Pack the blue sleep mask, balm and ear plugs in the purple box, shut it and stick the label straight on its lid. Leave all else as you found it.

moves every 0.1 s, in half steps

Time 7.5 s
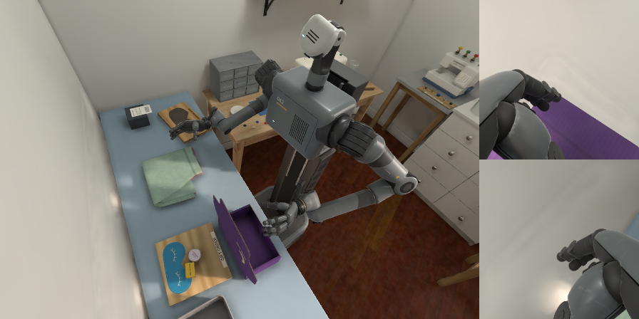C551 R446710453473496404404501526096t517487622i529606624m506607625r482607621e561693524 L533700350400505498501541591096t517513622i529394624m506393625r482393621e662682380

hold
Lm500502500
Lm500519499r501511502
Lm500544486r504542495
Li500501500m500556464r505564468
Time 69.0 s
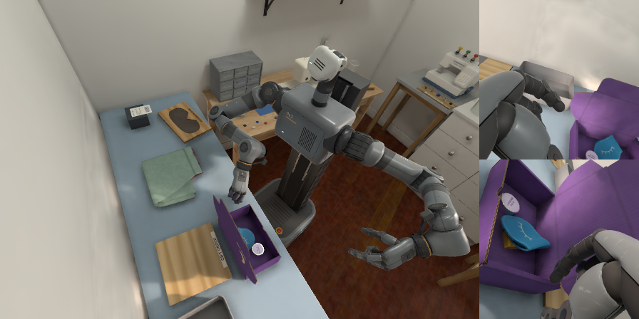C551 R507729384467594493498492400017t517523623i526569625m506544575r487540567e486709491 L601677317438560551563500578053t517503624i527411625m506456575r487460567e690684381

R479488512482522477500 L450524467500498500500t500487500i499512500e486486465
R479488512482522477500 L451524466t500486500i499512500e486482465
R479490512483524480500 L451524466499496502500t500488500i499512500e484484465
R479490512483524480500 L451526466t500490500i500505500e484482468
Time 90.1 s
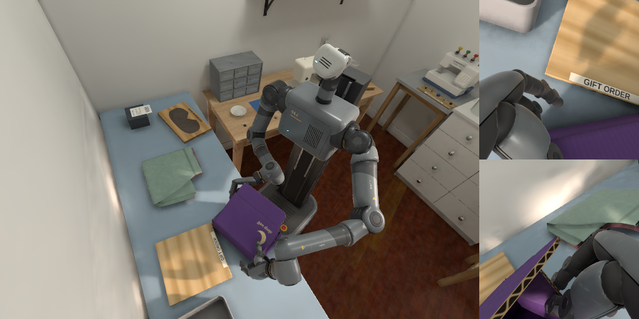C551 R506741386462557427412500547000t516536624i524553625m506545565r487542558e537742492 L524738326484557581548433557060t516506624i528403625m506456575r487460566e624695345

R508500463500492500500 L525500466500492500500 B491500483
R508500466500492500500 L524500471500492500500 B492500485
R510500470500494500500e493496480 L522500474500494500500 B494500488
R511500476500494500500 L522500481500496500500 B496500492
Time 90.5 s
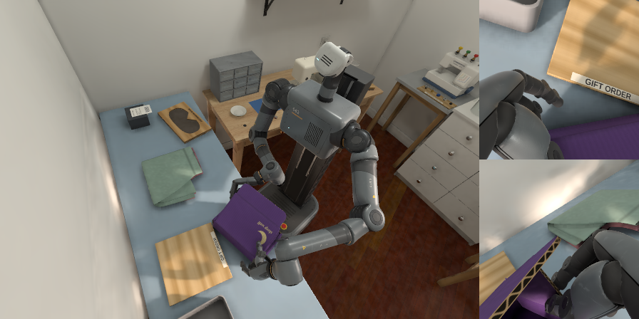C551 R507741386462557427411500546000t516537624i524553626m506545565r487542558e539742492 L524737326483557581548433557060t516505624i528403625m506456575r487460566e624695346

R512502481500494500500 L522502484500496500500
R511502486 L520500487500496500500
R510500487502496501500 L516500489500496500500
R506500492 L509500494
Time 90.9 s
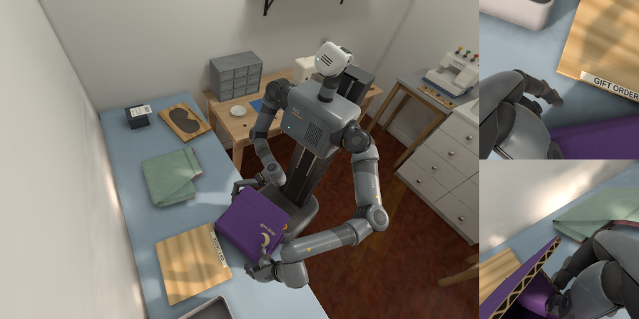C551 R509741383464557426410500544000t516537624i524553626m506545565r487542558e540742490 L528738323481557580546433558060t516505624i528403625m506456575r487460566e628694346

L504500498
hold
L499500502
hold
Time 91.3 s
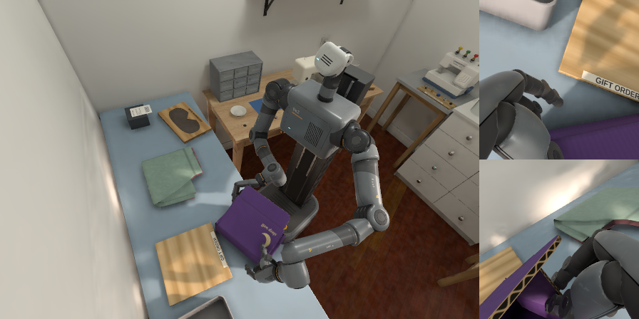C551 R509741383464557426410500543000t516537624i524553626m506545565r487542558e540742490 L528738323481557580546433558060t516505624i528403625m506456575r487460566e628694346

hold
R500500500 L516496489495496504500
L532494477488490509500
Rt501508497 L550494467484484515500
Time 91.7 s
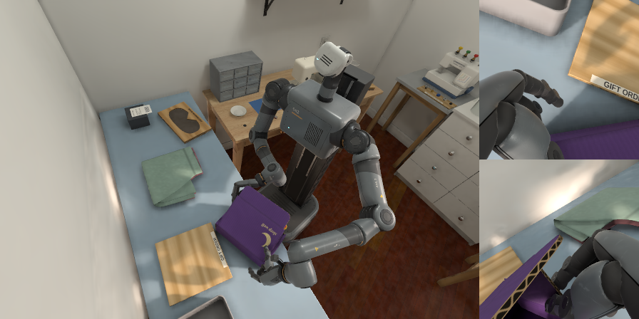C551 R509741383464557426410500543000t516537624i524553626m506545565r487542558e540742490 L533737320474560575546439565060t516505624i528403625m506456575r487460566e634694346

L561494466481480518500
L565496476478478519500
L562502494478480519500
L562508511478480519500
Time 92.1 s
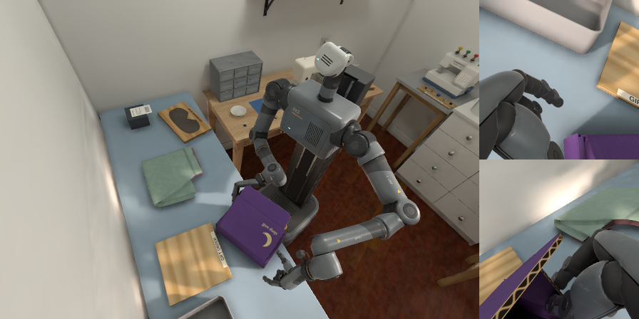C551 R509741383464557426410500543000t517537624i524553626m506545565r487542558e540742490 L545737315457566561542455579060t516505624i528403625m506456575r487460566e656691350

L560514523478478519500
L560518533477478520500
L560520540477480520500
L556520545478482519500
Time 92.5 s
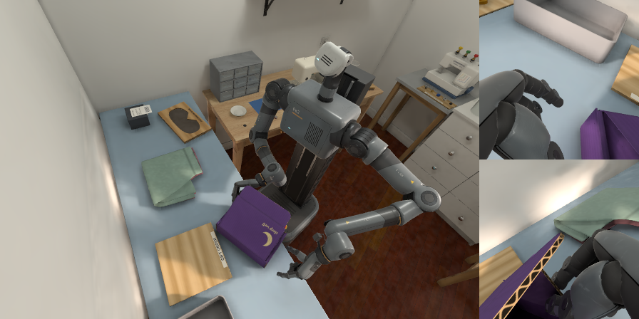C551 R509741383464557426410500543000t517537624i524553626m506545565r487542558e540742490 L559741322437567539533478592060t516505624i528403625m506456575r487460566e676685361

L555520544480482520500
L555522544480478520500
L548522543478478519500
L517522548485484514500
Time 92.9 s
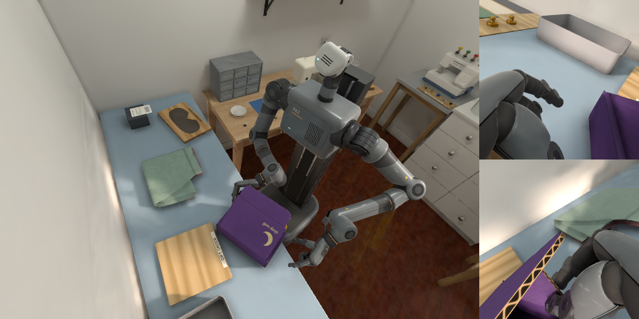C551 R509741383464557426410500543000t517537624i524553626m506545565r487542558e540742490 L568744330424562520522495597060t516505624i528403625m506456575r487460566e689705387

L482520551491490508500
L460516547
L454512538
L461508516500502500500
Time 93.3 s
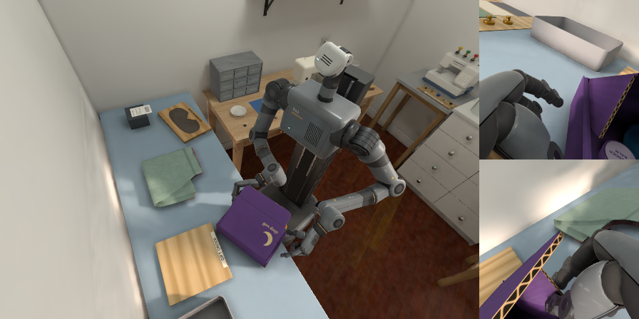C551 R509741383464557426410500544000t517537624i524553626m506545565r487542558e540742490 L561748340421560514518500598060t516506624i528403625m506456575r487460566e683720400

L473504492500504500500
L480502480500506500500t501499500
L481502478500508500500
L483500480500510500500t501498500
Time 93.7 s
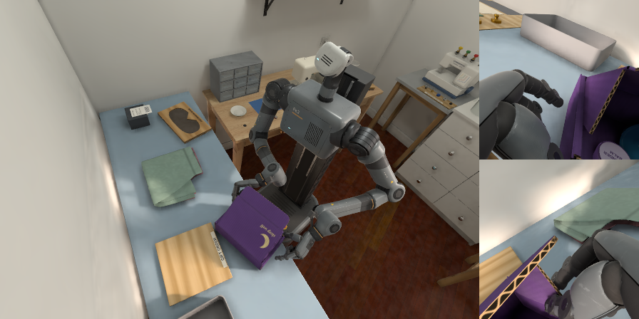C551 R509741383464557426410500544000t517537624i524553626m506545565r487542558e540742490 L556748337422560518523500597060t516506623i528403625m506456575r487460566e680721393

L483500480500510500500t501498500
L481500478500510500500
L481500478500510500500t501498500
L483500480501512498500
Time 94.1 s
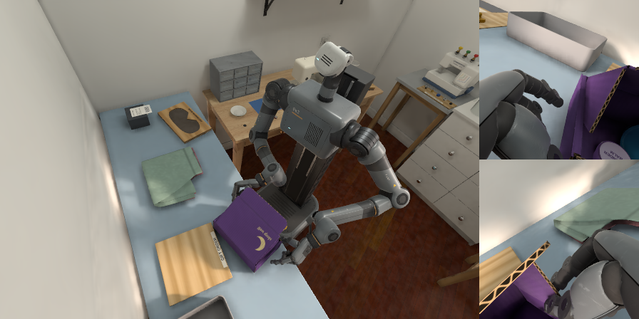C551 R509741383464557426410500544000t517536624i524553626m506545565r487542558e540742490 L552748333424560524530500595060t517506623i528403625m506456575r487460566e678716383

L484498481500512500500
L493498482500508500500
L505498484500504500500
L521492468500502500500
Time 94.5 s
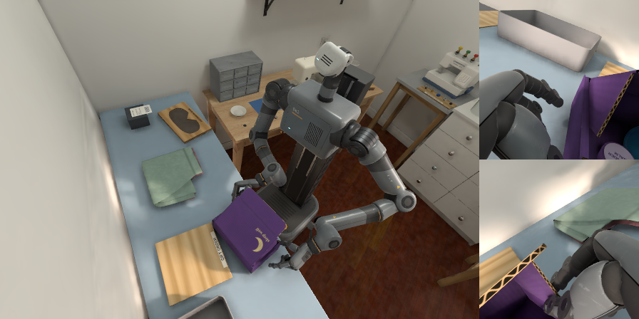C551 R509741383464557426410500544000t518536624i524554626m506545565r487542558e540742490 L551748329426560529537500593060t517506623i528403625m506456575r487460566e677710376

L534486451501502498500t500498501e516430462
L527484440508504493500e502390431
L508482439514508488500e474358411
L494482451516510485500t500501500e451366418
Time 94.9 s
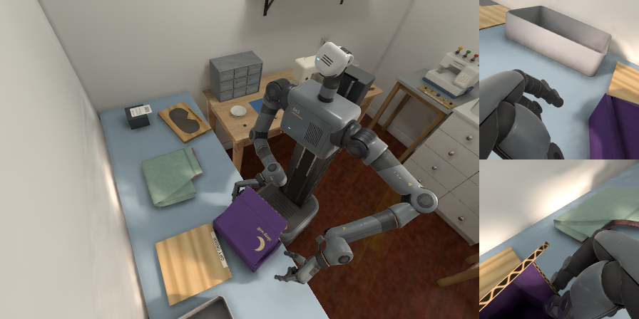C551 R509741383464557426410500544000t517536624i524553626m506545565r487542558e540742490 L556744316431562537541491591058t517504624i528403625m506456575r487460566e676688362

L489484462518506483500e446398442
L487486470518504483500e450428457
Re500504500 L480484473520508480500e451470468
L471482476524512478500e449510472
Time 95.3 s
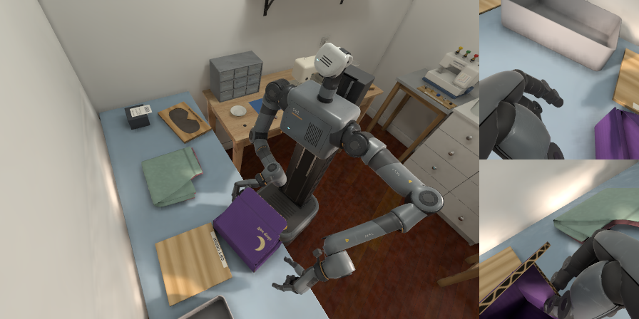C551 R509740383464557426410500544000t517536624i524553626m506545565r487542558e540742490 L552741310442564550543472586059t517505624i528403625m506456575r487460566e665673352

L464482478527514478500
L466488479527514478500
L465484476526514479500
L467486478524512478500
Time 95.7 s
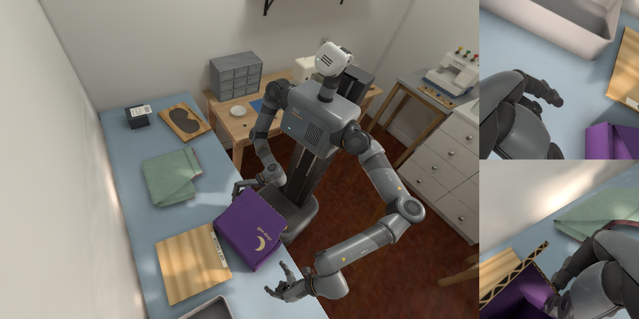C551 R509741383464557426410500544000t517536624i524553626m506545565r487542558e540742490 L545738306458560568546449573059t517505624i528403625m506456575r487460566e651680346

L467488478525512476500
L465490484525512476500t499502500i500498500
L461494498524512478500
L459498514524512478500t500501500
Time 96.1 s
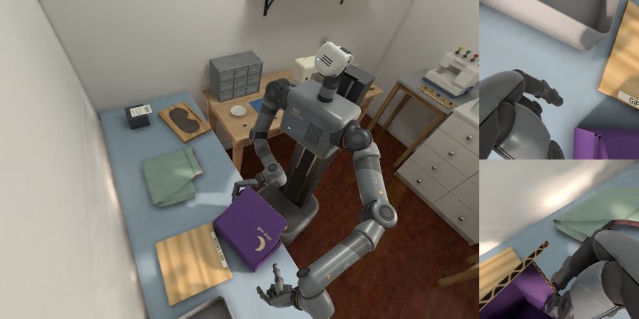C551 R509741383464557426410500544000t517536624i524553626m506545565r487542558e540742490 L537735304475551582542429557062t516507624i528401625m506456575r487460566e627683343

L464500525519510482500
L472502527512508487500
L487502518
L496502505501500498500
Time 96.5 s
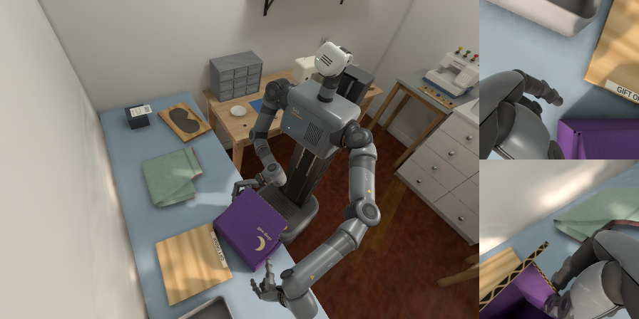C551 R509741383464557426410500544000t517536624i524553626m506545565r487542558e540742490 L533735309483546587538421548062t517506624i528401625m506456575r487460566e614683344

hold
L500500500
hold
L499500502t500502499i500498500
L496500515499500502500
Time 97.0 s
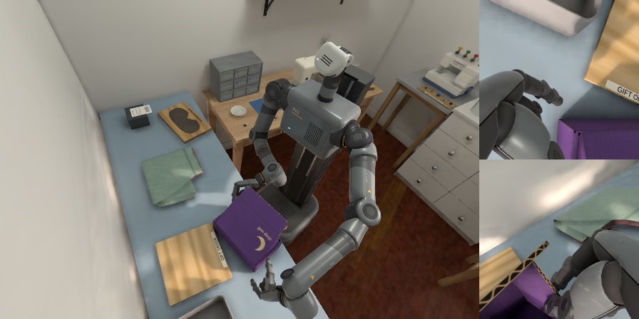C551 R509741383464557426410500544000t517536624i524553626m506545565r487542558e540742490 L533736310483546587538421549063t517507623i529399625m506456575r487460566e614683344

L492500531495498504500
L488500549492496504500t500501500e562500494
Rt499509497 L488500559491496506500t500497501i500504500e564494495
L493504550486500509500t500494501i500504501m500500499
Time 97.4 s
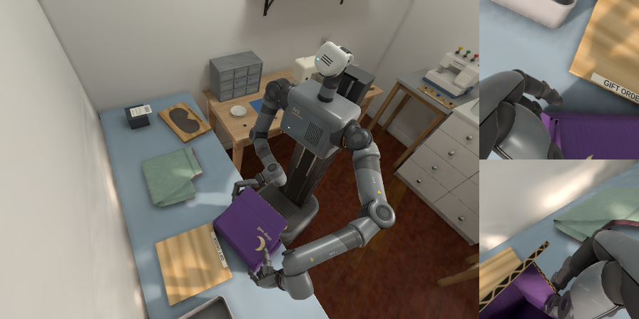C551 R509741383464557426410500544000t517536624i524553626m506545565r487542558e540742490 L530736320479551584540426555062t517507623i528401625m506456575r487460566e626683343

L500508533480504510500t500489502i499507502m500500497r500500498
L504506515487502508500t500499500i500501500m500500499r500500501
L500502503496500502500t500497501i500505501m500500499r500500499
Lt500492501i500508500m500500497r500500497
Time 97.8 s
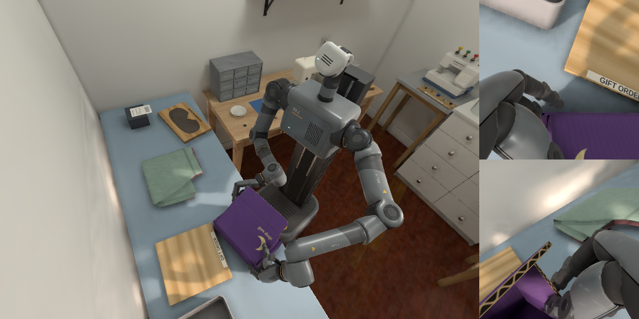C551 R509741383464557426410500544000t517536624i524553626m506545565r487542558e540742490 L530737323478557579543433560056t517503624i528406626m506456574r487460566e632683343

Lt500488502i500511501r500500497
Rt500506498i500495498 Lt500490501i500507500m500500497r500500497
Rt500502499i500498499 Lt499506498i501491498m500500504r500500503
Rt500499500i500501500 Lt498510498i501488498
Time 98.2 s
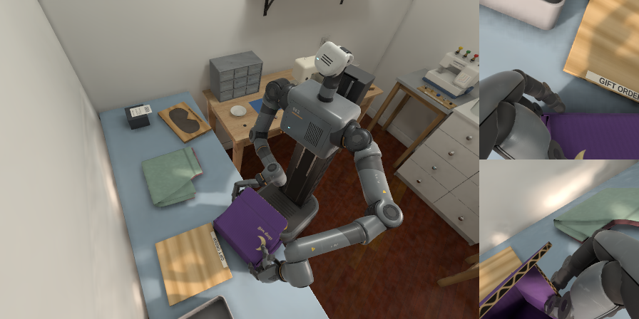C551 R509741383464557426410500544000t517535624i524554625m506545565r487542558e540742490 L530737323478557580543432560050t518499625i528409626m506456573r487460564e632683343

Rt500499500i500502500 Lt498511497i501489498m500500504
Rt500498500i500502500 Li500496499
Rt500498500i500503500 Lt500501500
Rt500495500i501507500m500500502r500500501 Lt500498501
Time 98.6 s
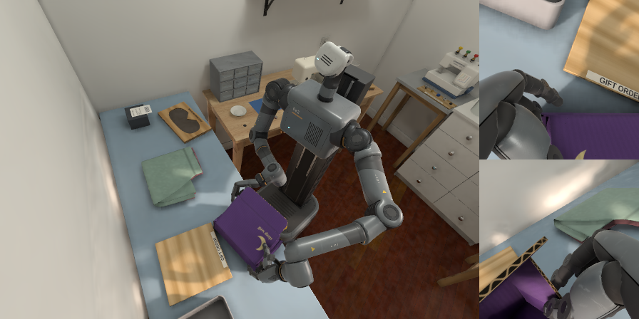C551 R509741383464557426410500543002t517533624i524556625m506545565r487542558e540742490 L530737323478557579543433560062t517507623i528402624m506456575r487460566e632683343

Rt500494500i501508500m500499505r500499505 Li500501500
Rt500497500m500499507r500499505 Lt500497501
Rm500499507r500499506
Rr500499505
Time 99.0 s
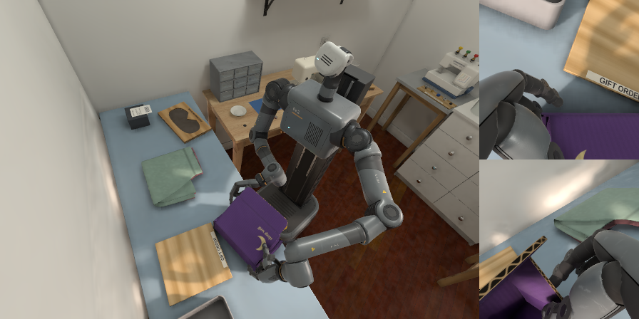C551 R509741383464557426410500543008t517529624i525564625m506544573r487541564e540742490 L530737323478557579543433560060t517506624i528403625m506456575r487460566e632683343

Rm500500503 Lt500498500
R502498501
R508492509t500499500 Lt499498500
R517486518 Lt499498500
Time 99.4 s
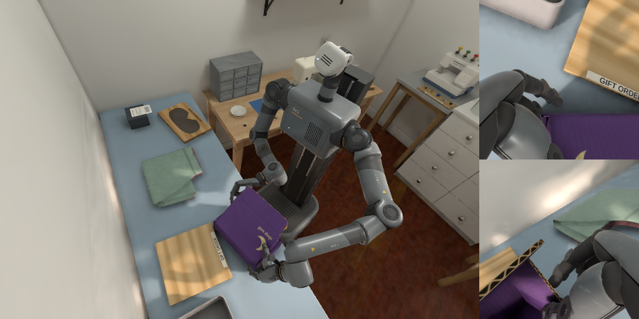C551 R510740383464557426410500543008t517529624i525564625m506544574r487540566e540742491 L530737323478557580543433560060t517505624i528403625m506456575r487460566e632683343

R527478528
R535474534499496502500
R548480536497490500500e505504536
R562488534496484502500t500504500i500495500e499502544 L502500501499500502500t499498500i500502500
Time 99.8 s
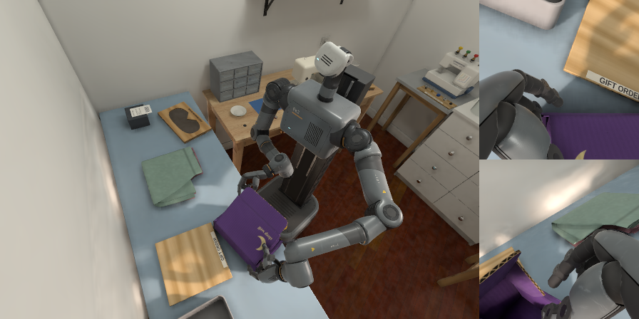C551 R520735391468556423408500538009t517528624i525564625m506544575r487540566e542743496 L530737323478557580543433560059t517505623i528403625m506456575r487460566e632683343

R572496521497480510500t500506500i499493500 L502504504495502504500t499496500
R577504508497478518500t500506500i499493500 L504508505488502506500i500503500
R575512494499480524500t500506499i499492499 L504508505484502508500
R570516483501482528500t500505499i499492499 L502508504484502508500t499496501i500502501
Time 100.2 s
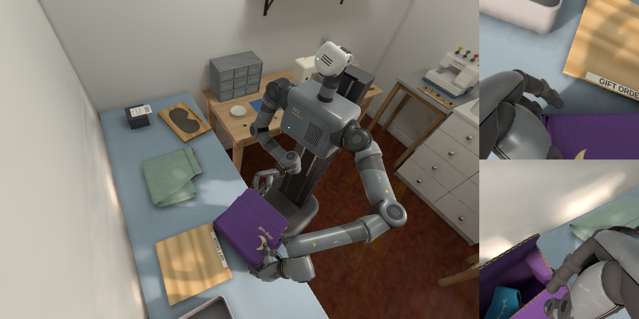C551 R537736392472551418404486524000t517535624i524555625m506544575r487540566e542742502 L531738324477562575547440565058t517505623i528406625m506456575r487460566e635682343

R566516475501484528500t500505500 L502510504483504510500t499495501
R566516469500486530500e494500465 L502512504483504510500t499494501i500502501
R566510459500486530500t500503500e496498452 L502510504483502510500t499492501i499505500m500500499
R564508448502486531500e505498444 L502510501482500511500t499488501i499509500m500500497r500500497
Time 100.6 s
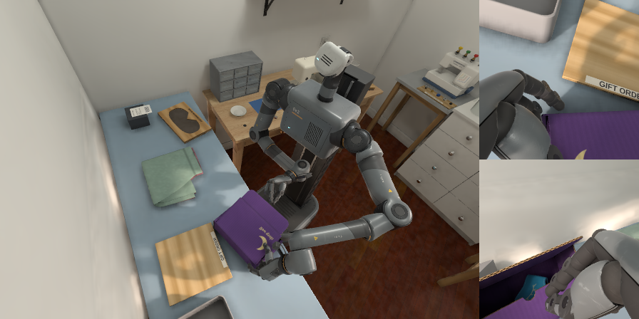C551 R551739384470544416408464513000t517538624i524551625m506544575r487540566e541742495 L531739324474569567552452570055t518504623i528410625m506456575r487460566e640682343

R563506440502488531500t500505498i499494498e512496437 L502510501482500511500t499484502i499512500
R560504437501488528500t501509497i499490496m500500497r500500497e516492435 L502512501483500510500t499487501i499508500m500500497r500500497
R548502446502490524500t501508497e514490445 L502510501484500511500t499498500i501495500m500500502r500500502
R534502461501492518500t501503499i500496498m500500497r500500497 L502512501484500511500t499499499i501492499
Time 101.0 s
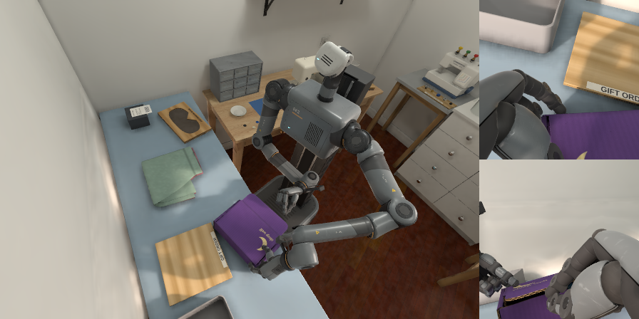C551 R563739371468539414417445506000t516540623i524549624m506544572r487540564e545741481 L531741324468574559556465575046t518497624i527415626m506456573r487460565e645682344

R518502479500496510500i500497499m500500497r500500497 L502512501484500511500t498499499i501492499r500500503
R505500494t501502499i500498499m500500497 L500510503484500511500i500498499
Ri500497499r500501498 L500508503490500507500i500501500
Lt497496500
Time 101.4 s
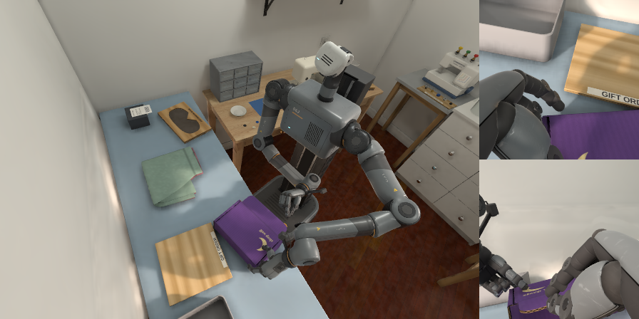C551 R564739370468538413418443506000t516539623i524550625m506544569r487541561e545740478 L531742324464577553558474578049t519498623i527411625m506456575r487460567e648682345

L502510501t496496500
hold
Lt495496500
Lt495495500
R499504492
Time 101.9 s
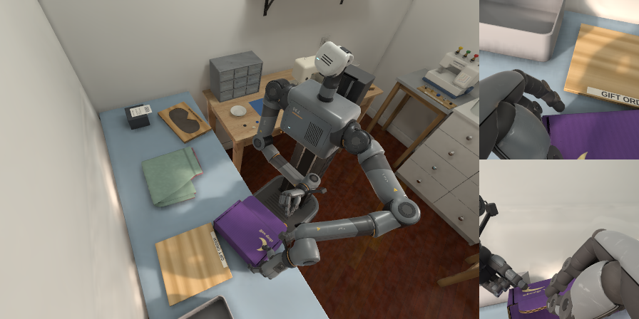C551 R564739370468538413418443505000t516539623i524550625m506544569r487541561e545740478 L531742324464577553557474578048t518498623i527411625m506456575r487460567e648682345

R497510480 Lt495495500
R498512473e502494477 Lt495495500
R499514472e494488468 Lt494494500
R495514474500500500500e487486468 Lt494494501
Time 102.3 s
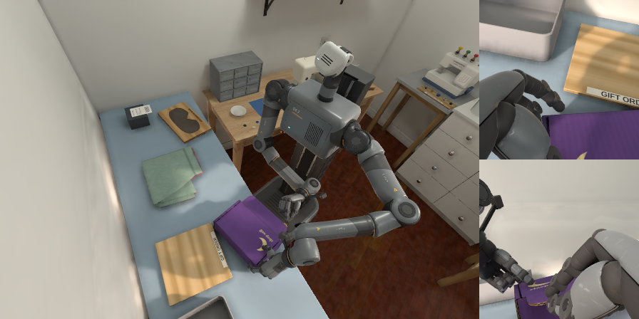C551 R564742364467538413418443506000t516539623i524550625m506544569r487541561e545739474 L531741324464577553557474578048t518498623i527411625m506456575r487460567e648682345

R489510482e486488475
R486512485e484490481
R487520488e483490480 Lt494493500
R485530486t501504499i500496499r500500501e481488478
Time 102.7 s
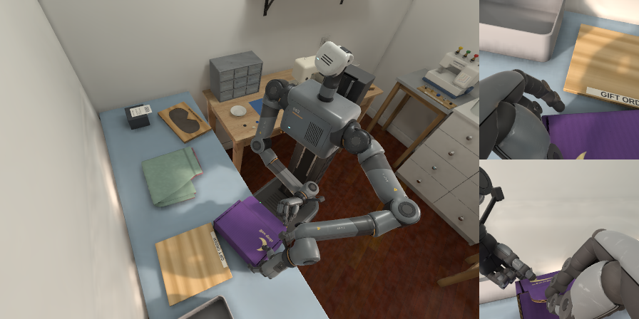C551 R562745362468537413418443506000t516539623i524548624m506544569r487541561e542736469 L531741324464577553557474578046t517496624i527411625m506456575r487460567e648682345

R480536483t501505499e487488480
R478536479t501506499i499495498e493490482
R477536478504502498500e492490481 Lt494498499
R475532476506500495500e490490483
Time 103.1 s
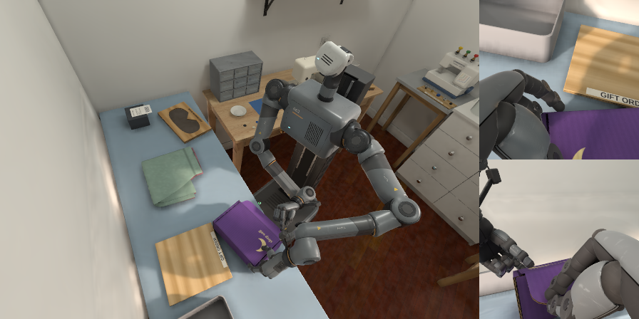C551 R559752359467538413418443506000t514538624i523546623m506544569r487541562e540734465 L531741324463577553557474578044t518494624i527411625m506456575r487460567e648682345

R475526476508500493500e493492490 Lt493499499
R477522478506500495500e496494492
R478518479506500495500e496494489 Lt493499500
R482516481t503508498r500500499e494494491 L501516498502500497500t493501500i500499500
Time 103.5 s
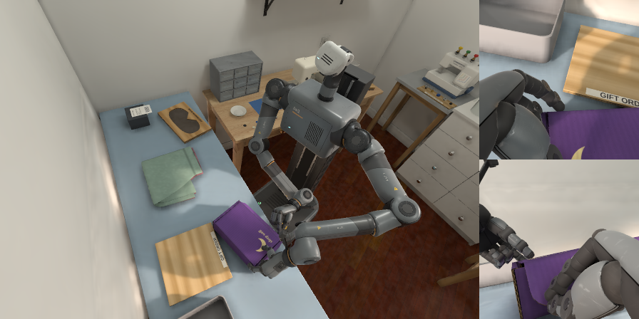C551 R556754356470542414416446504000t514538624i523545623m506544569r487541562e538732463 L531740324464577553557474578044t518493624i527411625m506456575r487460567e648682345

R484512485t504509497i500496498m500500499e496496492 L500514497509500492500t492502500
R485510486t504510497m500500498r500501498 L498512496509502492500t492504499i500499500
Rt504507498i500498499m500500499r500500499 L501510496504502495500
R491508496503502500500 L503508500501500498500t496502499
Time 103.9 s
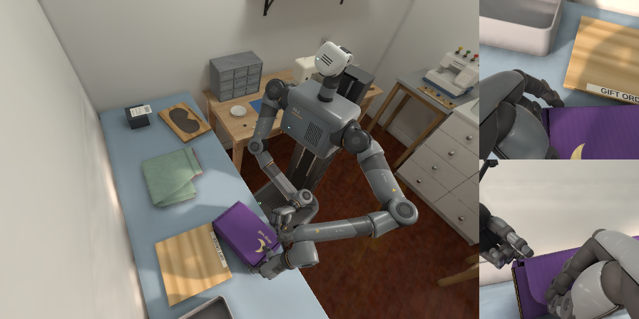C551 R555754355470542415416447503000t514538623i523545623m506544567r487542560e537732462 L531741324467575558556467576049t513497623i528408625m506456575r487460567e646682345

Rm500500501r500500501
Rr500500501 Lt499501500
R496506499500502503500 L501506498501500498500
R502504507495502506500 L501506498505500496500t500501501i500502501
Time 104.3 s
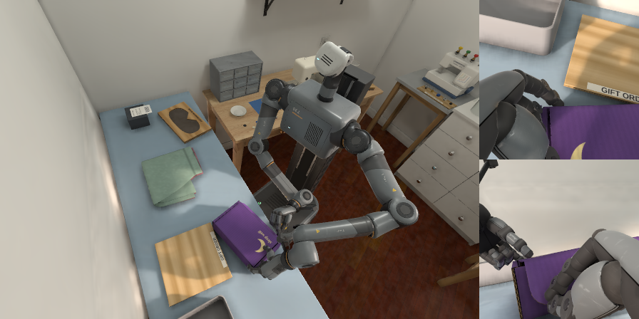C551 R555754355469541414416445504000t514538623i523545623m506544568r487541561e537732462 L531741324468575558556465575050t513499623i528408625m506456575r487460567e646682345

R506496509494500508500 L500502497510500493500t501502500i500501501
R504484505496500505500t504508498 L500496497517500488500t502502500
R502476504498502503500t503507498r500500499 L497492498521498486500t503502500i500500501
R500470503498502503500 L496492499521498486500i500501500
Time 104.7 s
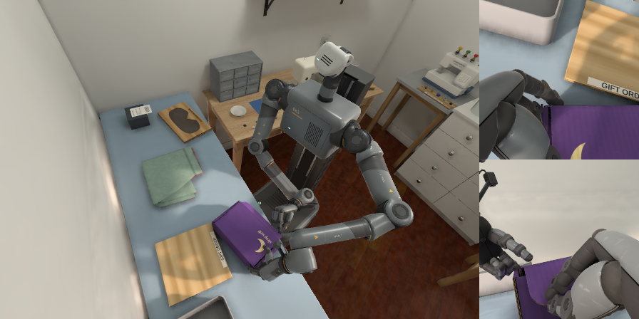C551 R557750357467538413418443506000t514538623i523546623m506544568r487541561e537732462 L531740324473569568551451570054t515501623i528405625m506456575r487460567e641682344

R500468500496500505500r500499500 L498492499522498487500t502502500i500501500
R500464497496500505500r500500501 L500492497522496487500i500501500
R498462496 L497492498521496488500t501502500i500502501e471494496
R496462495 L497494498521496488500
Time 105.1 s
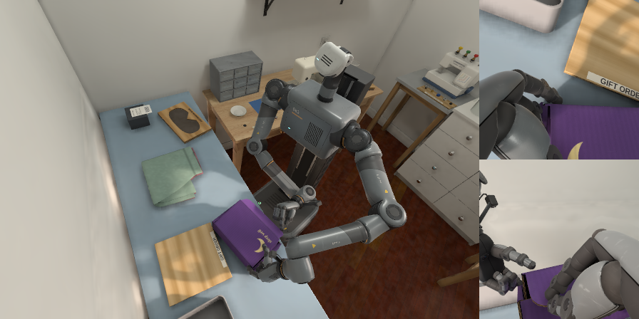C551 R557742356466536413420441507000t514538623i523546623m506544568r487541561e536731461 L530738323477559577545436562058t517503623i528400624m506456575r487460567e635682343

R495466494t504508498 L498494499520496490500t500502500
R490468490502500497500t504509497i500495498m500500499r500500499 L498496499516496492500i499506501
R488476486506500492500t504510497i500494498r500500498e490492493 L498498499513496492500i499508501
R486486485507500490500t503511497i499493497m500500498 L500498500509496494500
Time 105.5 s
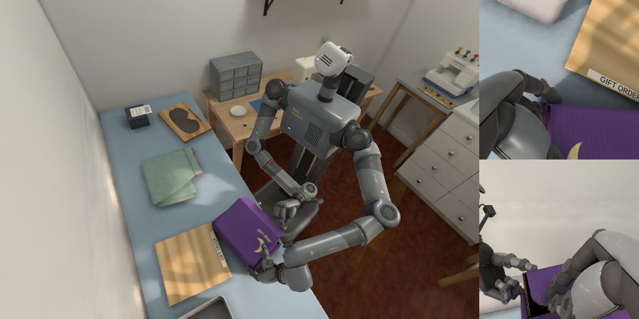C551 R556736354468539414417444505000t514539623i523547624m506544567r487541560e534730460 L530736323477551583539427556061t517504623i529399624m506456575r487460567e630682343

R483494482510500490500t503507498i500496498m500500497r500501497 L502500501507498498500i499510502
R480500480511502488500t502503499i500501500m500501498r500501498 L500500503504500498500i499511502
R478506479512502487500m500501500r500501500e497492490
R480508480514500485500t504508498i500496499m500500502r500499502e488486486 Li499512502
